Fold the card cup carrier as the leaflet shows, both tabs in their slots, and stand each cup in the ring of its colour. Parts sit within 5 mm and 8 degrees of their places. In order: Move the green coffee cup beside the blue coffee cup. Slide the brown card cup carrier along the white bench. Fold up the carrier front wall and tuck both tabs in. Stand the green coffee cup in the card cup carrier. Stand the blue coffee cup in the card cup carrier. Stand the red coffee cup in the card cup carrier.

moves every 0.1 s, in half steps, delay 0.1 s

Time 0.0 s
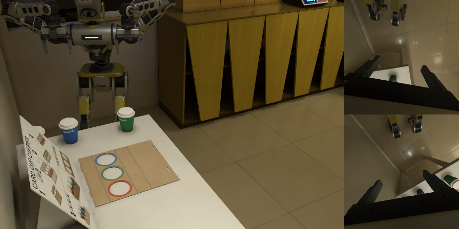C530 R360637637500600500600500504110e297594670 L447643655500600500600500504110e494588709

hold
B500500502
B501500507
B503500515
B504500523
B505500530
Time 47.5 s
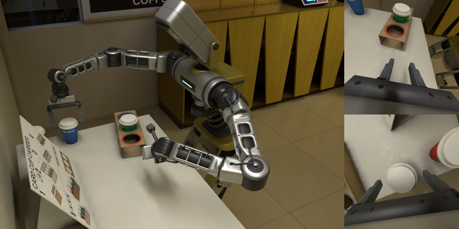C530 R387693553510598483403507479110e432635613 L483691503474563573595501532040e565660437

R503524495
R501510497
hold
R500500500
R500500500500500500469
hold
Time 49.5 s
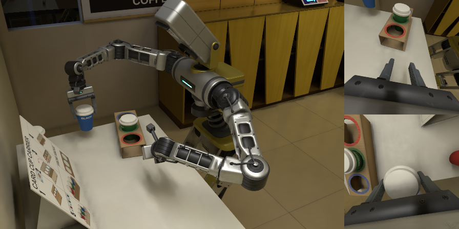C530 R411682563513598488415505448083e438629636 L483691503474563573595501532040e565660437

R614474556501444497500
R612476555501448497500
R605484555501456496500e536502555
R591492551499466496500e538500550
R567500541499480496500 Le499494498
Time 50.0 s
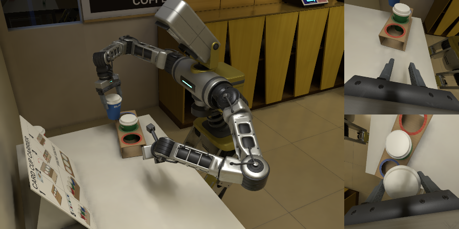C530 R441676578518598495447506416083e448630652 L483691503474563573595501532040e564660437

R541504528501490497500
R522504514
R508502506
hold
hold
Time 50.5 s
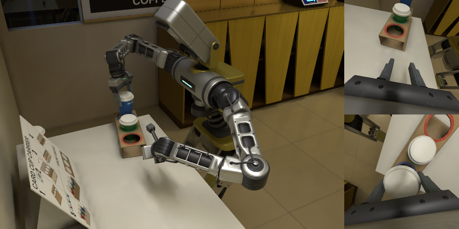C530 R449677583520598497453507412083e451630656 L483691503474563573595501532040e564659436

R500498500
hold
R500502500
R500520500
R500538500
R500550500
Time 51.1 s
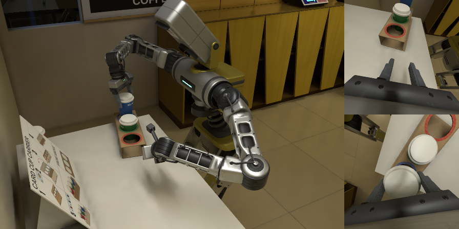C530 R449681583520598497453507412083e451632656 L483691503474563573595501532040e564659436

R500554500
R500550500
R500542500
R500530500
R500518500498500501517
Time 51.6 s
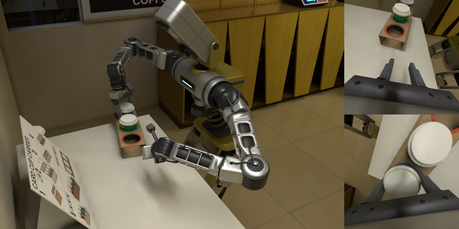C530 R449694583520598497453507412083e451635656 L483691503474563573595501532040e564659436

R500508500
hold
hold
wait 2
R500472500
R497438499
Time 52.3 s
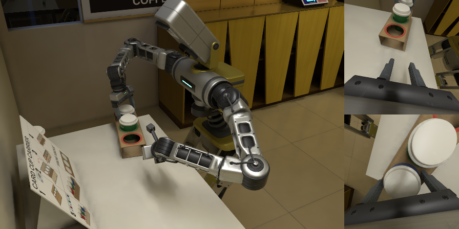C530 R449695583520598496453506412100e451635656 L483691503474563573595501532040e564659436

R482410491499496504500
R459402480497492510510
R422432463495488516500
R390470451494482525500e465478453
R373494442491478530500e465482446
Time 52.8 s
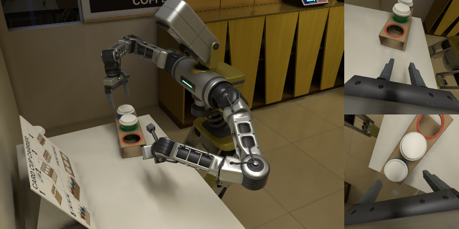C530 R436674577510599494459499409110e446629649 L483691503474563573595501532040e564659436

R369502439493476534500e467490446
R369508439493476536500e468496443
R371510436494476538500e469500441
R373512435496476537500e474500441
R373514435498476537500
